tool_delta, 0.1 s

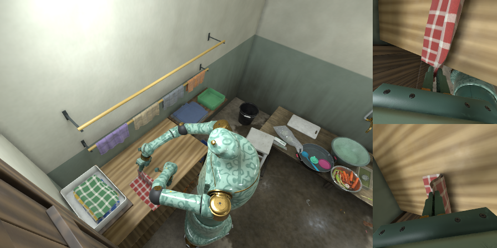R -285 1359 691, -31 89 -32, 59 45 68, 2. L -120 1360 547, -31 90 -32, 58 44 69, 9. Base. Camera 2275, 3 76 65, 100 -4 0

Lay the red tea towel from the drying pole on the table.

R500523507501500500498 L499523506502500500496 B500500500
